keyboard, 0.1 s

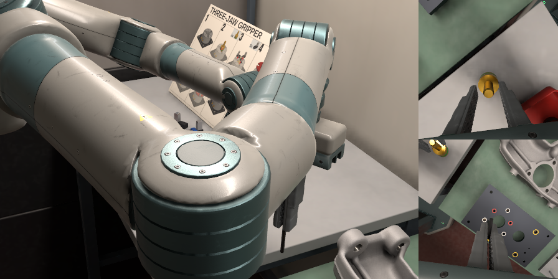R 118 497 673, 0 100 0, 80 0 -59, 4. L 71 670 929, 0 100 0, -100 0 9, 40. Base. Camera 735, 1 48 88, 100 -1 0

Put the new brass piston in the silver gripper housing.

R> x4
